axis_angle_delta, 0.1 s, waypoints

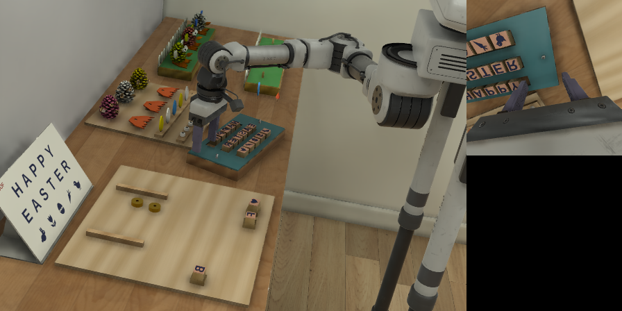R 661 -147 860, 0 0 -100, 32 95 0, 68. Base. Camera 466 1363 1661, 7 -88 -48, -98 -15 13

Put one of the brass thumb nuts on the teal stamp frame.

position: 0.6 2.7 2.2; rotation: 0.85 0.52 0.08 0.2; gripper: 3.7
base: 0.0 0.0 0.0
